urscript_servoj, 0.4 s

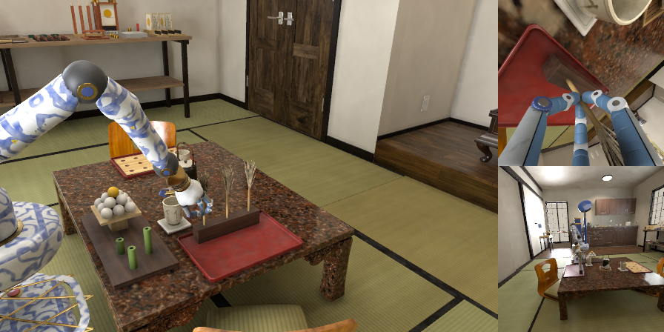R joints 21 49 20 104 13 -2 -40, 648 -8 442, 53 14 -84, 81 21 55, 5, tips 0 -11 145, 9 5 146, -10 5 146. Torso joints 159. Base. Camera 150 -1015 1099, 51 76 -40, 83 -55 2
servoj([0.3632, 0.8611, 0.3431, 1.8225, 0.2290, -0.0427, -0.6918])
rq_move(245)
set_thumb([0.000, -0.011, 0.145])
set_index([0.009, 0.005, 0.146])
set_middle([-0.010, 0.005, 0.146])
set_torso([0.159])
set_base([0.000, 0.000, 0.0000])

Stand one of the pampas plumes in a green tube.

servoj([0.3525, 0.7659, 0.3285, 1.8397, 0.2430, 0.0294, -0.6703])
rq_move(255)
set_thumb([0.000, -0.004, 0.142])
set_index([-0.001, -0.001, 0.140])
set_middle([0.001, 0.000, 0.140])
